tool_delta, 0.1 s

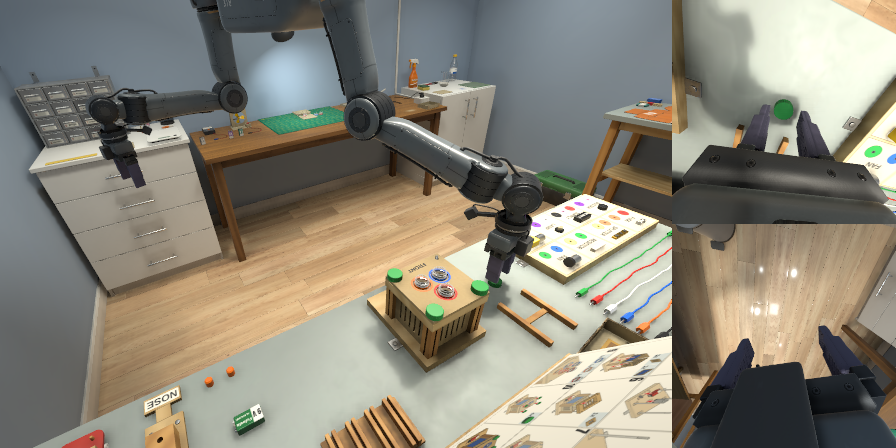R -653 392 914, 0 100 0, -76 0 65, 94. L 355 527 574, 0 100 0, 79 0 62, 39. Base. Camera 565, -3 54 84, 100 5 0

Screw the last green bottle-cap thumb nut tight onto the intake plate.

R500500500 L500500503500500500500
